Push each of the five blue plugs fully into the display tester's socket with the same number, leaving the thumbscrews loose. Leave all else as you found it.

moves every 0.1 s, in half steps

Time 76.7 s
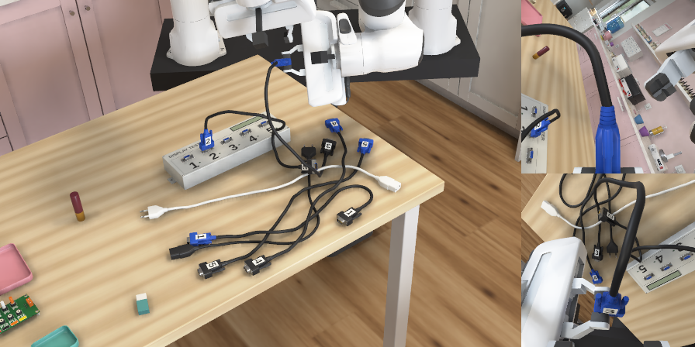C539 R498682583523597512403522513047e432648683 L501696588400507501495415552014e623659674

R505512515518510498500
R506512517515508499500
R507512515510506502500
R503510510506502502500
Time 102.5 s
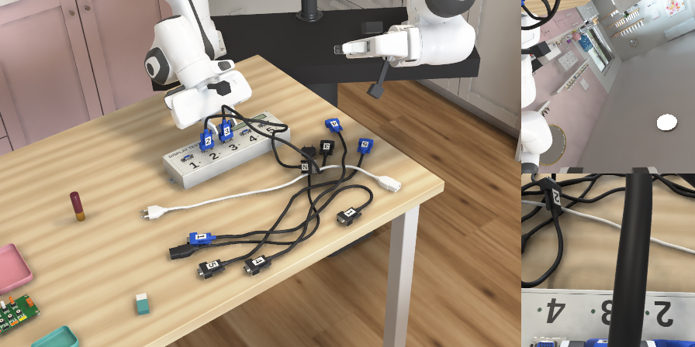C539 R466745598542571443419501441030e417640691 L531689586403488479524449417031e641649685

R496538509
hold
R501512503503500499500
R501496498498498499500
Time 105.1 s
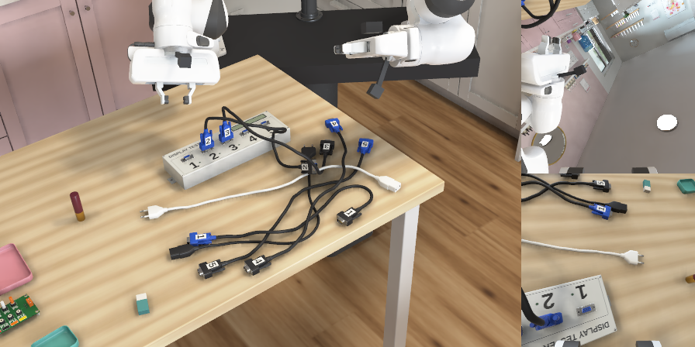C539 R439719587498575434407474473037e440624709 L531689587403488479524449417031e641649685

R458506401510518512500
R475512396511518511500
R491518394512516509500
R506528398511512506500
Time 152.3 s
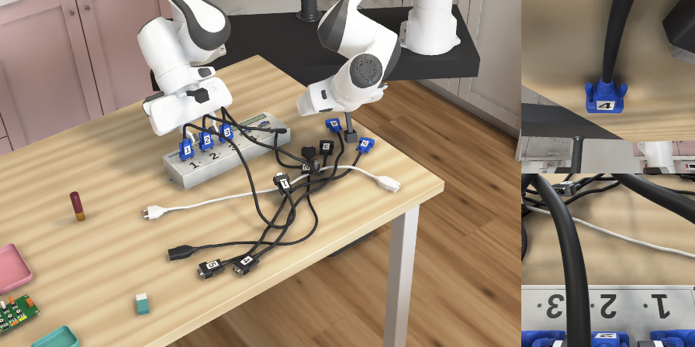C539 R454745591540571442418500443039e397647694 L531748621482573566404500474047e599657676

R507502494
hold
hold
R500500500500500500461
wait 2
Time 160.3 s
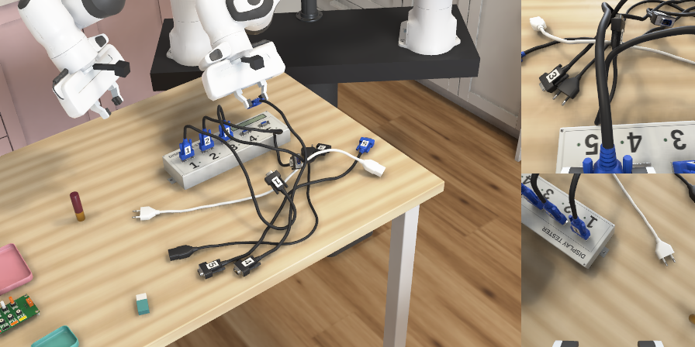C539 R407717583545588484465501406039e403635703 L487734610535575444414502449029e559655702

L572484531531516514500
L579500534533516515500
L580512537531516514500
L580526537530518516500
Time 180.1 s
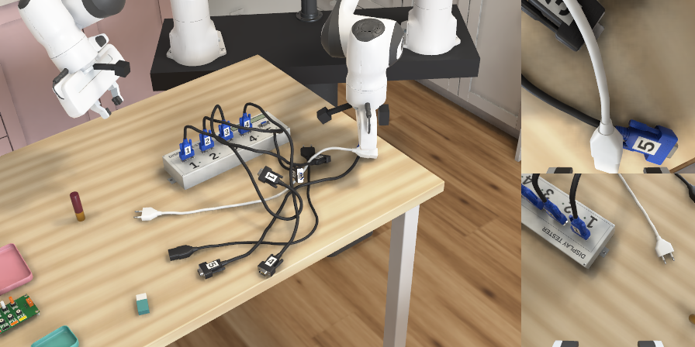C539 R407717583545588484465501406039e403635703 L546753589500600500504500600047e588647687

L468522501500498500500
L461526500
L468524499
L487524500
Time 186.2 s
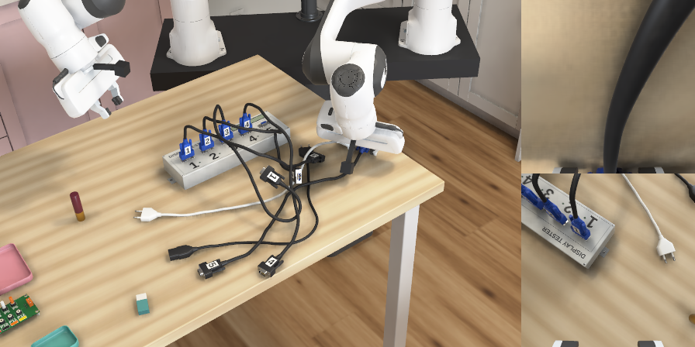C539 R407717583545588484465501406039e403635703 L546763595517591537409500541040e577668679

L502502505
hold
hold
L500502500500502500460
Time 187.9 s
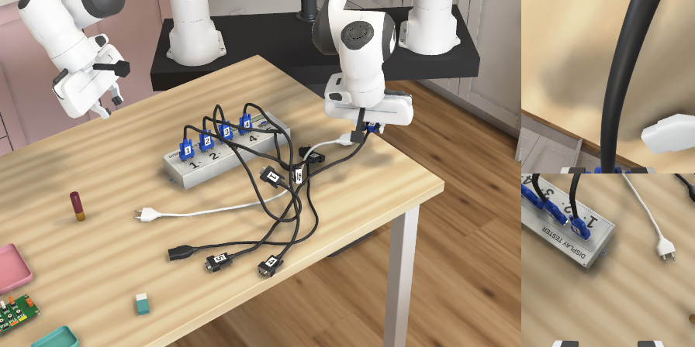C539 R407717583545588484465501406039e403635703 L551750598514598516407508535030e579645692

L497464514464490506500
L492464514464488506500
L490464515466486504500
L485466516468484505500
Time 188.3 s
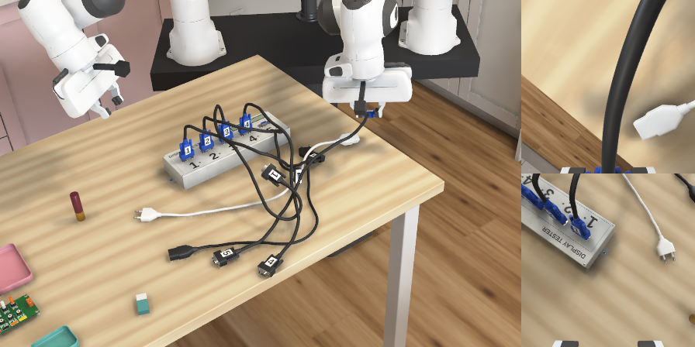C539 R407717583545588485465501406039e403635703 L550742602510599490403512522030e582634704

L481468516467484507500e498472546
L477472515467484507500
L474472514468482505500
L472474511468482505500
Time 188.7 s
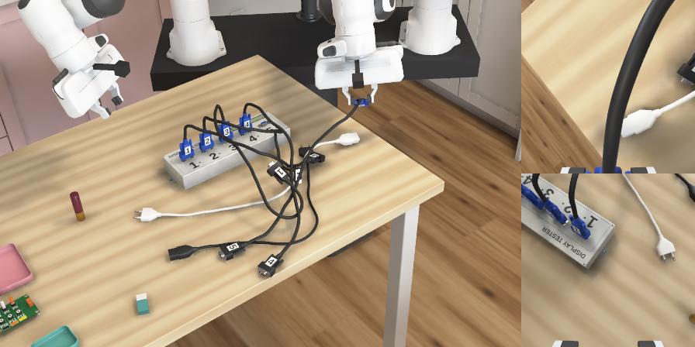C539 R407717583545588485465501406039e403635703 L545735605508594467401511506030e581628713

L469478510467482507500
L465484508469480508500
L463486507470478506500
L459488506470478506500
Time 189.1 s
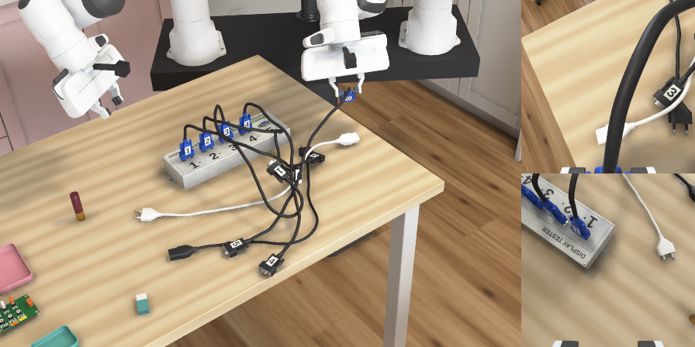C539 R407717583545588485465501406039e403635703 L538730607510584447401504488030e573629721

L456488505470478506500
L454490504471478504500
L449490504469478503500
L447492504469478503500
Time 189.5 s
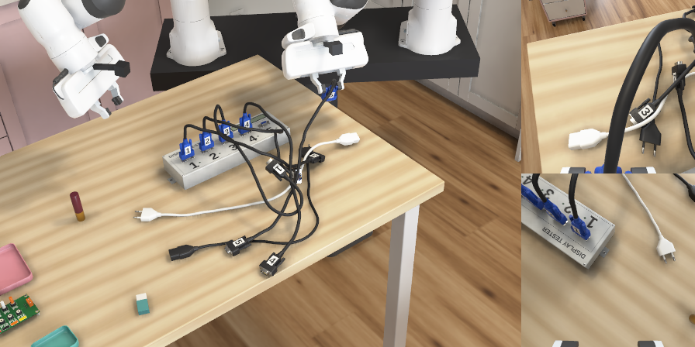C539 R407717583545588485465501406039e403635703 L527728608518571432405495470030e558637733

L444492502469478503500
L444492502468478501500
L440492505468478499500e432596560
L438494506467478496500e437612560
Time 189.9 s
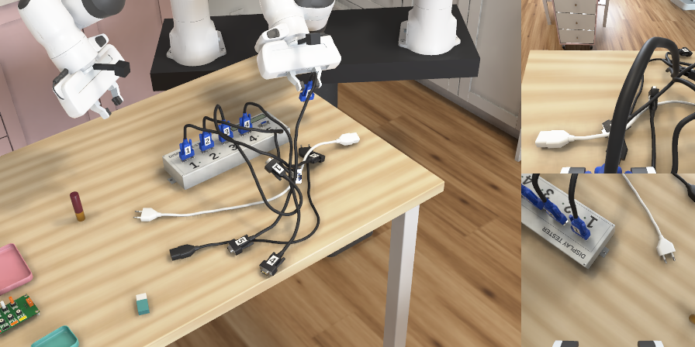C539 R407717583545588484465501406039e403635703 L514726609529555422411485456030e543654745

L435496508469480491500e448616547
L430506510484484481500e465590514
L427516511501486475500e481558482
L436528510509488476500
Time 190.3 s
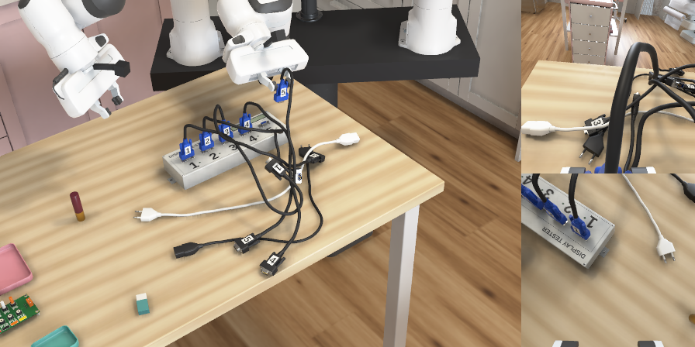C539 R407717583545588484465501406039e403635703 L499726611546541421416490446030e535673748

L445534509511494483500
L459532506505498491500
L473526503
L487516501500502500500
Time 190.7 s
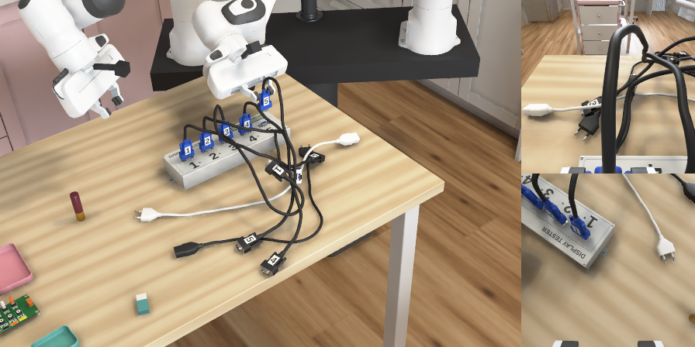C539 R407717583545588484465501406039e403635703 L489733612552540425418500443030e534680742

hold
hold
hold
hold
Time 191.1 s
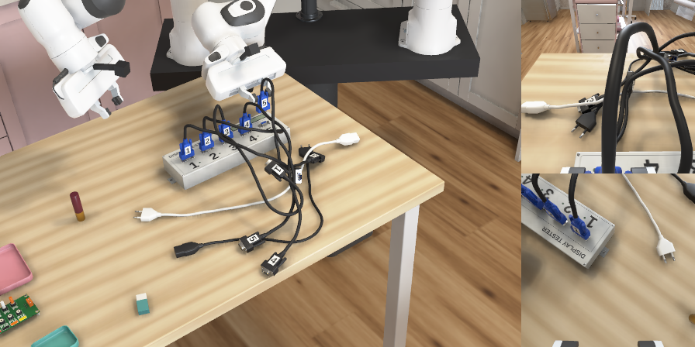C539 R407717583545588484465501406039e403635703 L489734612551540424417500444030e534680742

hold
L500502500501500498500
L499514502
L499528502499498497500
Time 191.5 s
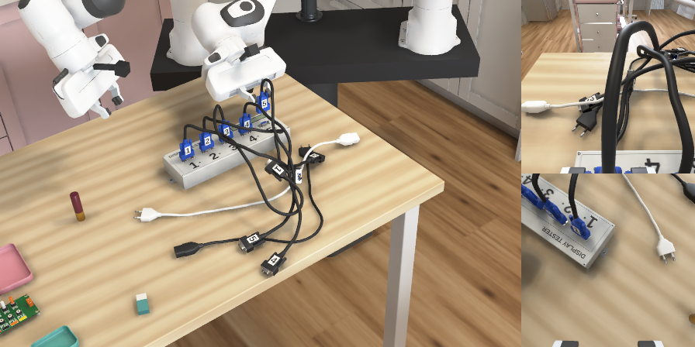C539 R407717583545588484465501406039e403635703 L489735613551541425417500444030e533680741

L497532501
L498530499
L500520500
L500514500
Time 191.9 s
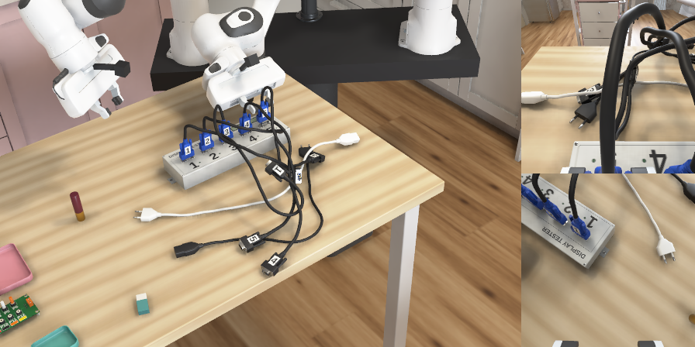C539 R407717583545588484465501406039e403635703 L488741613553540425418501443030e533684740

L499510502
L501514503503500499500
L501522503
L502530505
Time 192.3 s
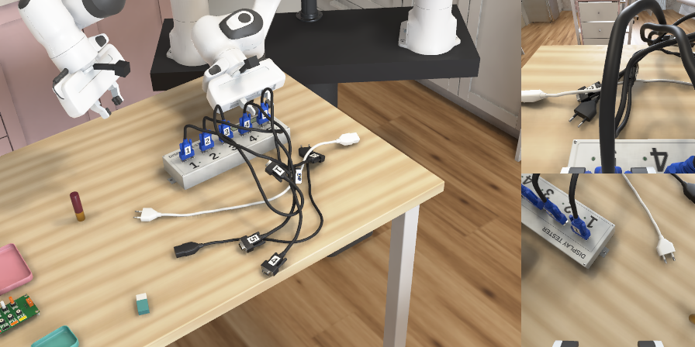C539 R407717583545588484465501406039e403635703 L488742613553539425418501443030e533685740

L502528505503500499500
hold
L502510501
L500500500502500501500
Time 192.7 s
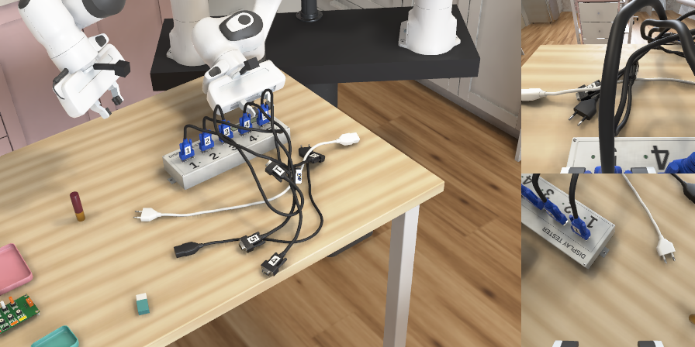C539 R407717583545588484465501406039e403635703 L488743613553539424418501443030e533685740

L500498500
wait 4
L500496500
hold
hold
L500496500500500500510
L500496500500500500509
hold
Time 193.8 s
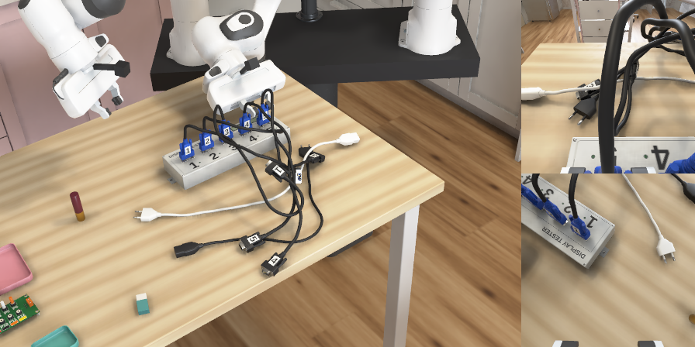C539 R407717583545588484465501406039e403635703 L488743613552540425418501443030e533685740

hold
hold
hold
L494498511
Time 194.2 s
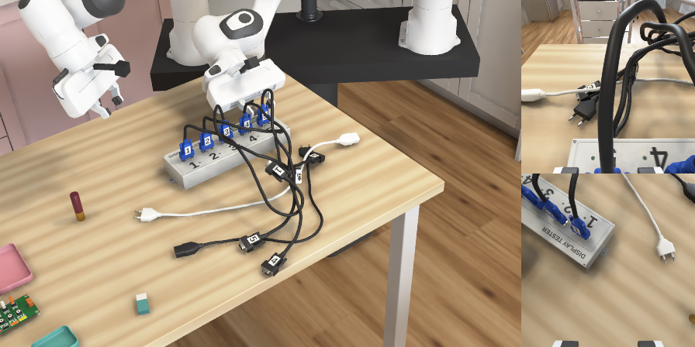C539 R407717583545588484465501406039e403635703 L488742613552540425418501443039e533685740

L484488526
L486474544505502498500
L507464554515506495500
L528464549524510494500
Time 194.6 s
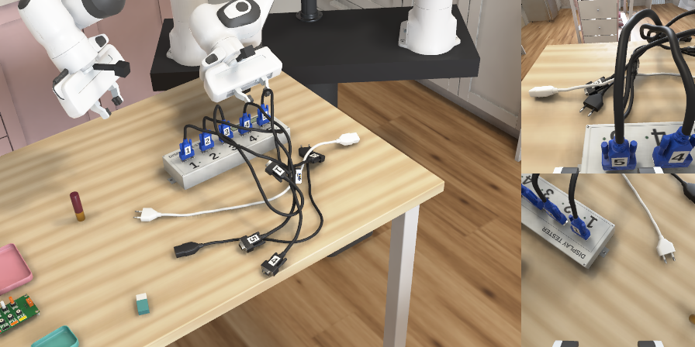C539 R407717583545588484465501406039e403635703 L487737621551543426416506445039e534678747

L534474534529512492500
L535486522531512490500
L537488516531514490500
L538490512531516490500
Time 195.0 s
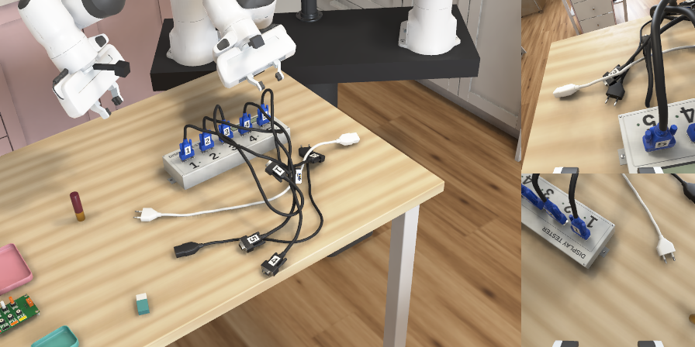C539 R407717583545588484465501406039e403635703 L495733627547556432412523458039e539661750

L537492510531516492500
L537494503530516494500
L539496500528518493500
L539498498528518493500
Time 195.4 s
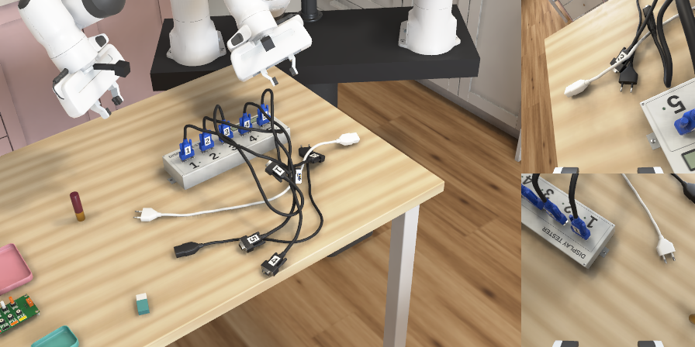C539 R407717583545588484465501406039e403635703 L502731628542567439409535475039e547648747

L538500495529520496500
L538500491529520496511
L539502487527520495500
L535502486527522497500
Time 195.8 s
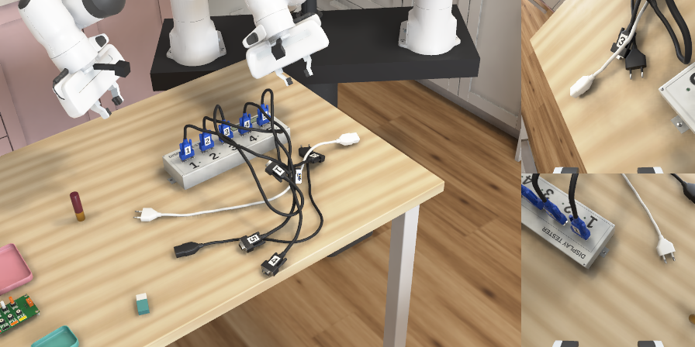C539 R407717583545588484465501406039e403635703 L512732627536578449409542502039e555639739

L536502484526522499500
L533502480526524499500
L532504478526524499500
L533506476525524501500
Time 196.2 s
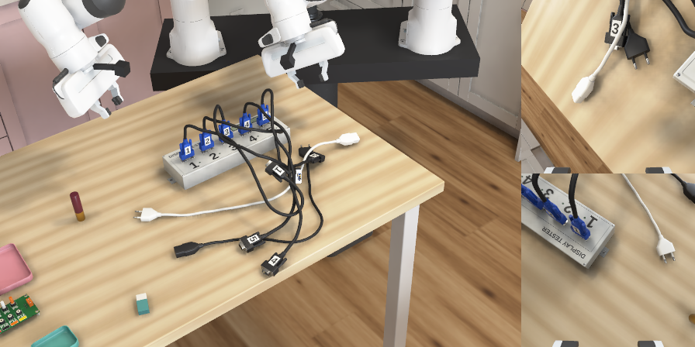C539 R407717583544588484465501406039e403635703 L520732622528587460413541528050e563633730

L530508477525526503500
L528510476524526505500
L527512474522526504500
L525512473522526504500
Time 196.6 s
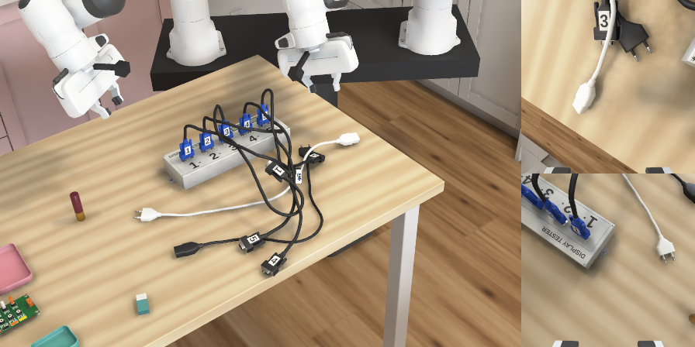C539 R407717583544588484465501406039e403635703 L526735617519594472421532552050e569632721

L522514476522526504500
L522518476521528506500
L521522478521528508500
L519522477519528507500
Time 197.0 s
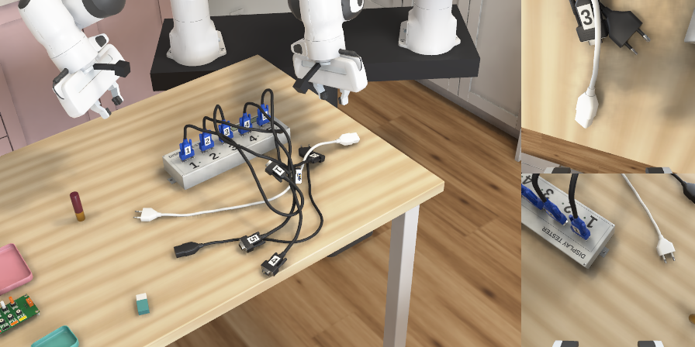C539 R407717583544588484465501406039e403635703 L531739612511598485434519573050e573633713

L517524478518528509500
L517532478518528509500
L520540475517526511500e502526460
L519544477514520509500
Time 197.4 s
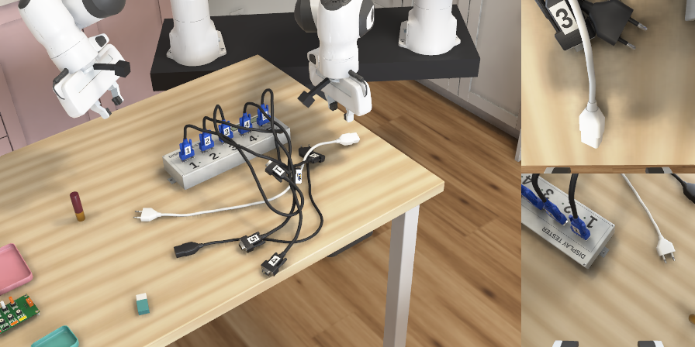C539 R407717583544588484465501406039e403635703 L535746607502600498451503587050e574638704

L517542478505510504500
L512530485
L505512493
L501500498499500502500
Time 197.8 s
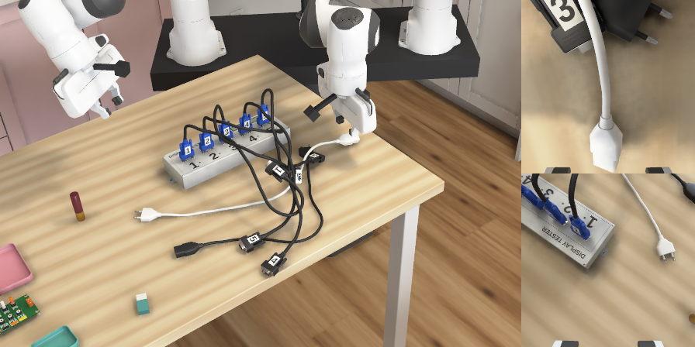C539 R407717583545588484465501406039e403635703 L537752603501600500456500590050e574642699

hold
L500500500
L500506500
L501520498
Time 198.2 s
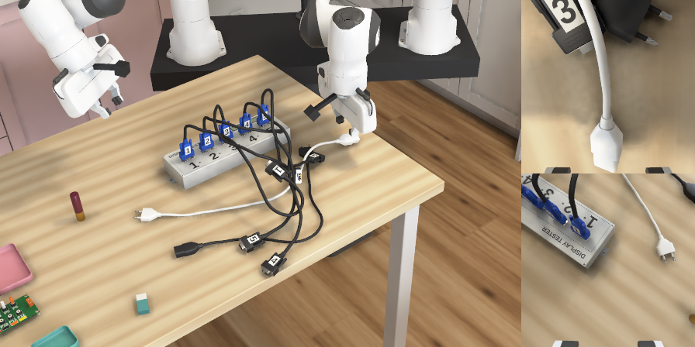C539 R407717583545588484465501406039e403635703 L537752603500600500456500590050e574642699

L501534498
L501540498
L500536500
L499528502
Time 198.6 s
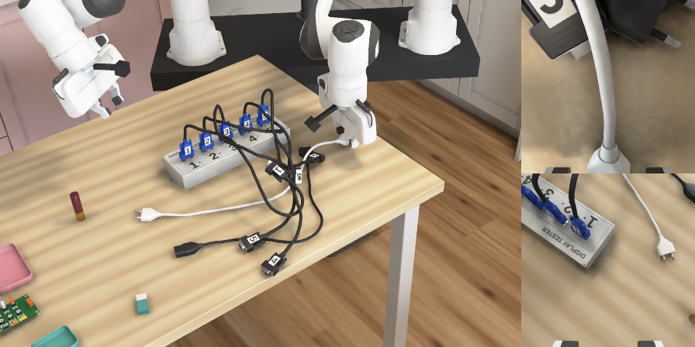C539 R407717583545588484465501406039e403635703 L537761603500600500456500590050e572646696

L499514502
L500506500
hold
hold
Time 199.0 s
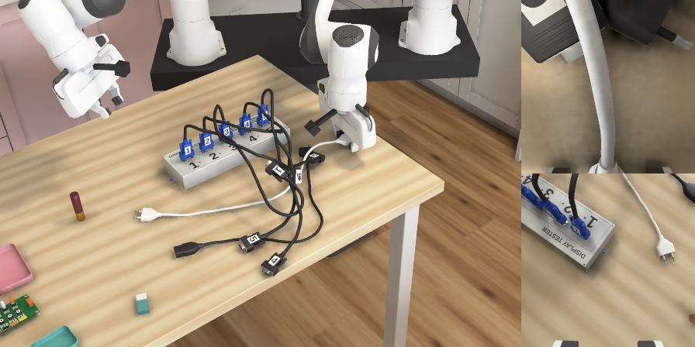C539 R407717583545588484465501406039e403635703 L537763603500600500456500590050e572647696

L500498500500500500460
L500498500500500500460
L500500500500500500460
hold
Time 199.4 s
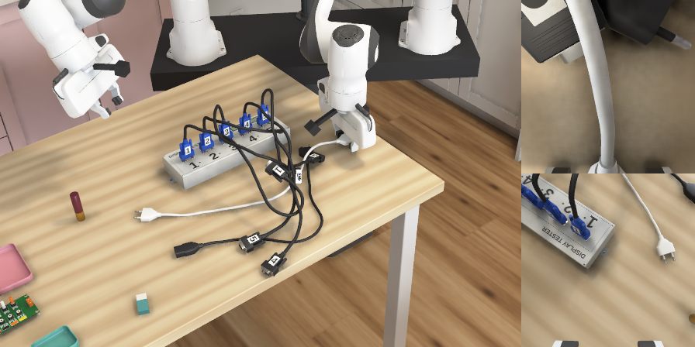C539 R407717583545588484465501406039e403635703 L537762603500600500456500590050e572647696

hold
L500500500500500500471
hold
hold
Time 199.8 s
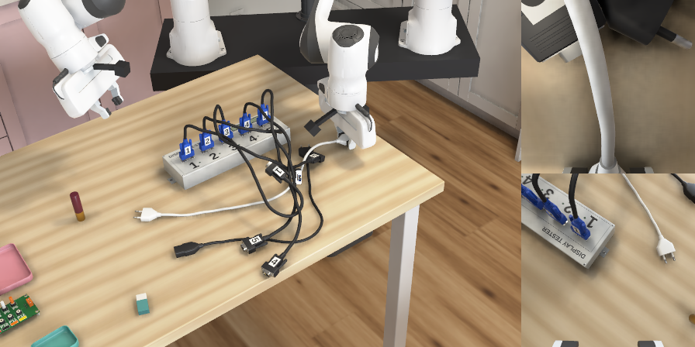C539 R407717583545588484465501406039e403635703 L537763603500600500456500590027e572647696

L505492493
L512478481500506500500
L517470472500514500500
L518476470500526500500
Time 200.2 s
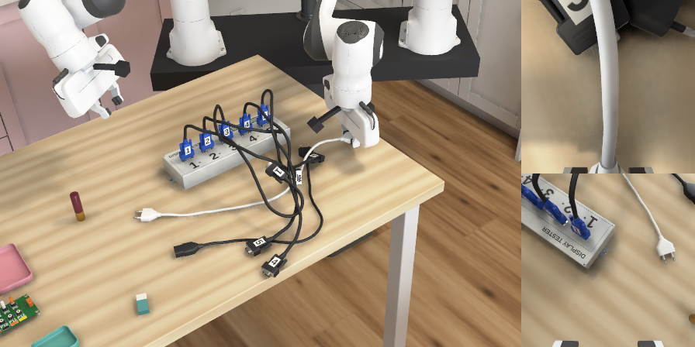C539 R407717583545588484465501406039e403635703 L540759599500600500461500592027e574646695

L518486470500534500500
L518492470500534500500
L516492470500534500500
L516492470499534502500
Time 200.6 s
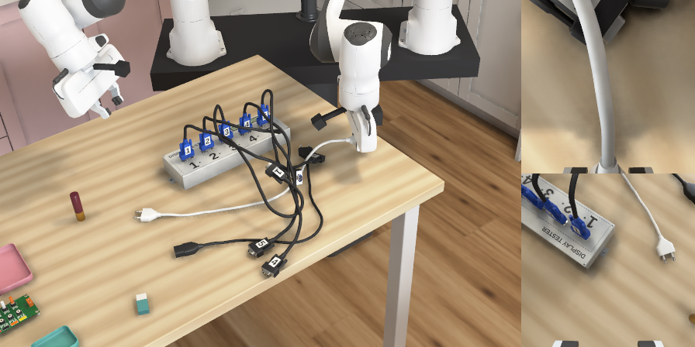C539 R407717583545588484465501406039e403635703 L544756592501600500491500600027e577648691

L516496468499534502500
L516500470500534500500
L513500471500536500500
L513498471499536502500e506516483
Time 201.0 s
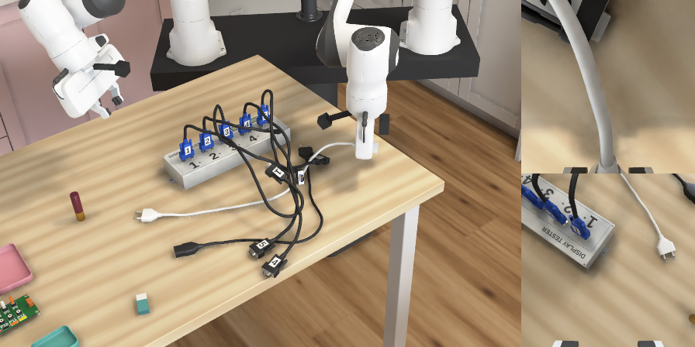C539 R407717583545588484465501406039e403635703 L547755585501600500519500598027e580651687

L514502469499534502500
L509504471500534500500
L509504469500534500500
L508504469499534502500
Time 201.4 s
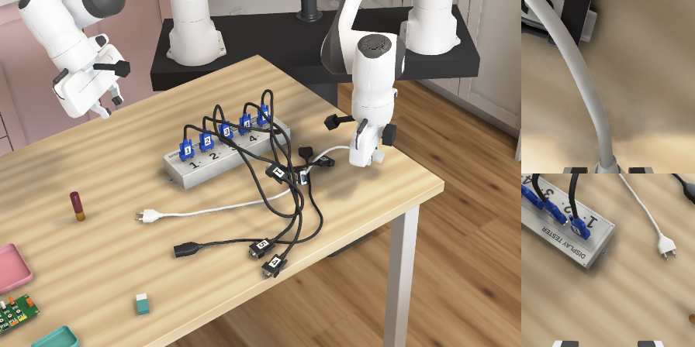C539 R407717583545588484465501406039e403635703 L549756578501600500545499589027e582656683

L507508471499534502500
L505508470499536502500
L505510470500536500500
L505510470500534500500
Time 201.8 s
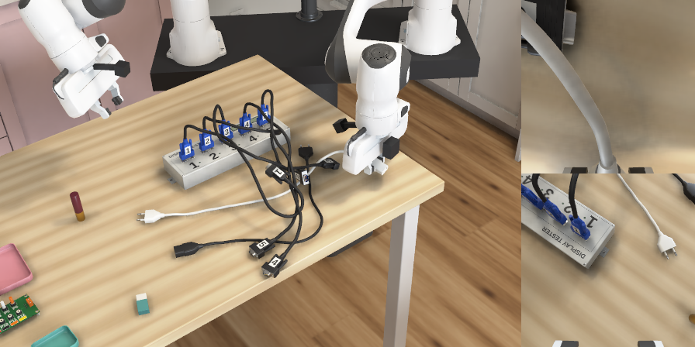C539 R407717583545588484465501406039e403635703 L550758572500600501566499575027e584662678

L501512468499534502500
L500512466497534501500
L501514464498528499500
L500516461500516500500
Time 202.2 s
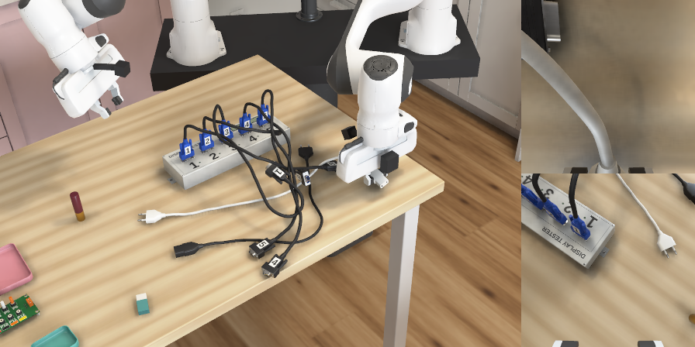C539 R407717583544588484465501406039e403635703 L550761564500600500584500555027e586672673

L501514468
hold
hold
L498500499
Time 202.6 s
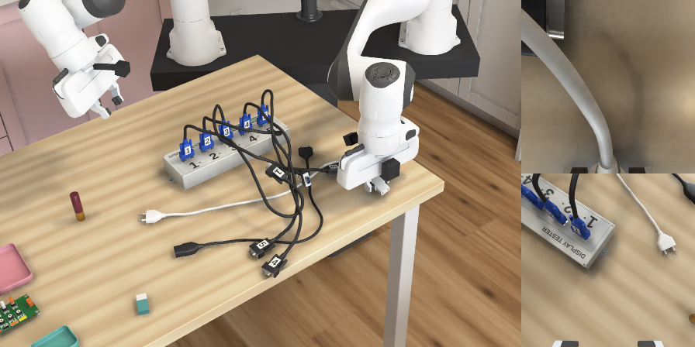C539 R407717583545588484465501406039e403635703 L550762561500600500584500554027e587680671

hold
L500500500500502500500
hold
hold
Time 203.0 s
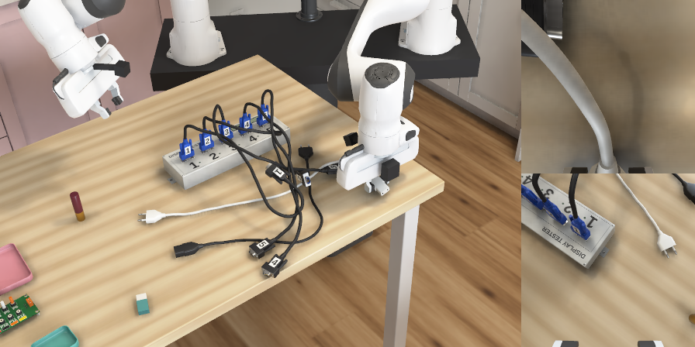C539 R407717583545588484465501406039e403635703 L550762561500600500584500554027e587680671

hold
hold
L500502500
hold
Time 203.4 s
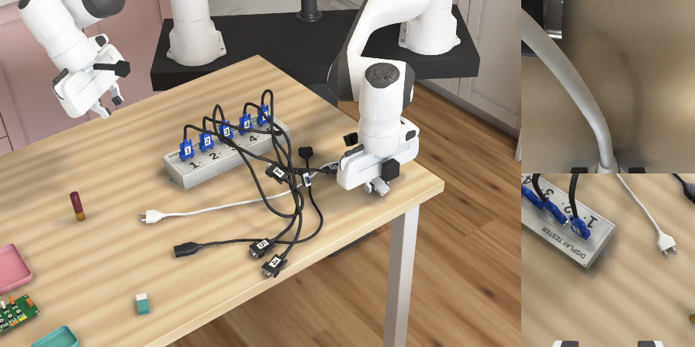C539 R407717583545588484465501406039e403635703 L550763561500600500584500554027e587680671

hold
L500502500500500500523
hold
hold
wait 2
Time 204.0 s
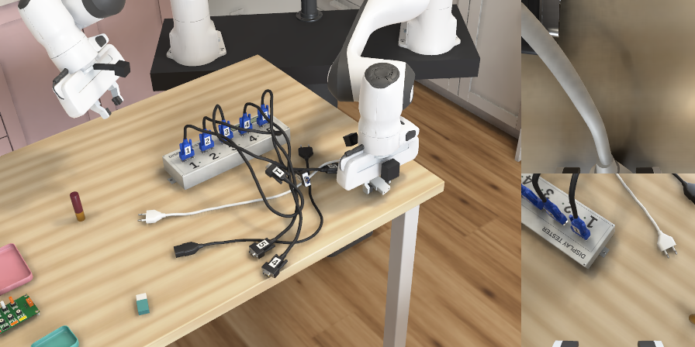C539 R407717583545588484465501406039e403635703 L550763561500600500584500554048e587680671

hold
R500500500500500500540 L500494500
L499474502
L499448502
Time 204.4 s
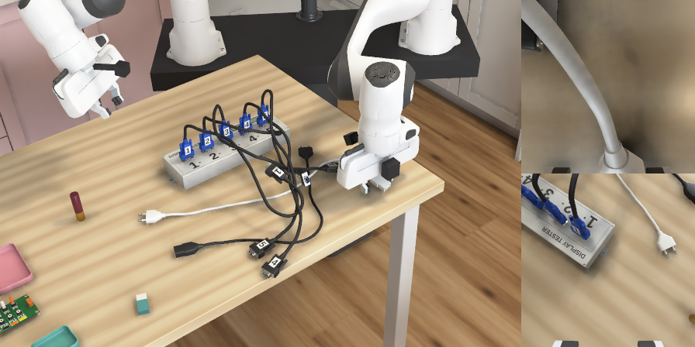C539 R407717583545588484465501406039e403635703 L550761561500600500584500554050e587679671

L502420511500496500500
L509406522500492500530
L517404541500486500500
L525416559502480501500e506390553
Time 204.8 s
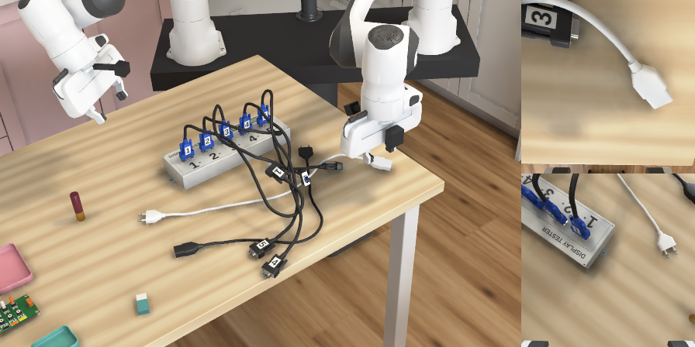C539 R407717583545588484465501406079e403635703 L552741566500600499581500559050e588660677

L533430572502476501500
L538438581501476498500
L543450585501480498500
L540458581503482499500
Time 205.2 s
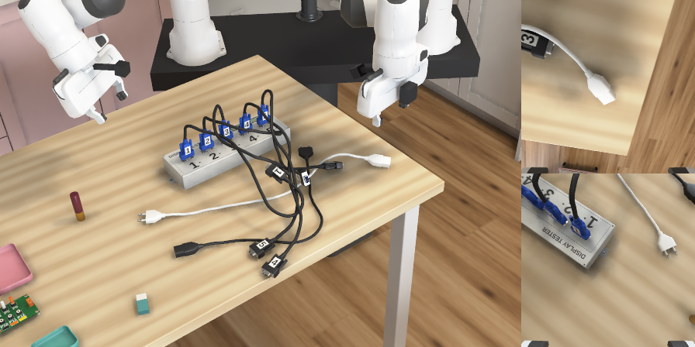C539 R407717583545588485465501406079e403635703 L560727583500600499569501572080e592638693

L534470564503488499500
L524480545
L510492523
hold
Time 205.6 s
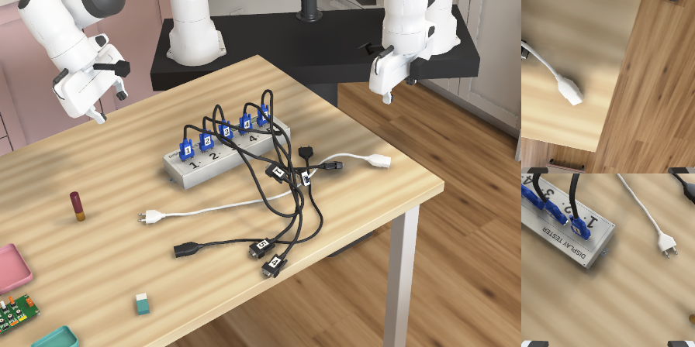C539 R407717583545588484465501406079e403635703 L566722594500600499565501576080e596629702

L500502500
L500500500
hold
hold
